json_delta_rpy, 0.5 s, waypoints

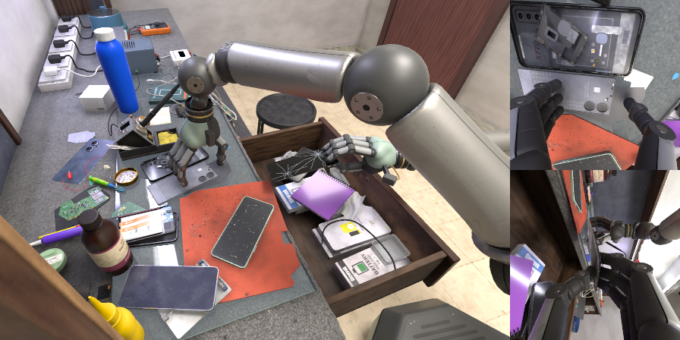R 442 396 60, 24 97 -8, 2 8 100, 0, tips 0 -6 145, 23 11 144, 0 10 143, -23 6 147. L 498 707 23, -3 8 -100, 43 -90 -9, 93, tips 0 54 146, 23 -57 147, 0 -57 147, -23 -57 147. Camera -27 682 514, 70 -15 -70, -19 -98 2

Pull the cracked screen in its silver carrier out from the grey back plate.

{"right": {"position": {"x": 0.4, "y": 0.6, "z": -0.4}, "thumb": {"thumb_x": 0.0, "thumb_y": 14.3, "thumb_z": -7.1}, "index": {"index_x": 0.0, "index_y": -11.6, "index_z": -5.7}, "middle": {"middle_x": 0.0, "middle_y": -5.7, "middle_z": -2.7}, "ring": {"ring_x": 0.0, "ring_y": -16.5, "ring_z": -8.1}}, "left": {"position": {"x": -11.8, "y": 0.3, "z": 22.5}, "rotation": {"roll": 1.2, "pitch": 0.6, "yaw": 5.6}, "grip": 0.75, "thumb": {"thumb_x": 0.0, "thumb_y": 3.1, "thumb_z": -0.2}, "index": {"index_x": 0.0, "index_y": 2.2, "index_z": 0.0}, "middle": {"middle_x": 0.0, "middle_y": 1.5, "middle_z": 0.0}, "ring": {"ring_x": 0.0, "ring_y": 0.7, "ring_z": 0.0}}}
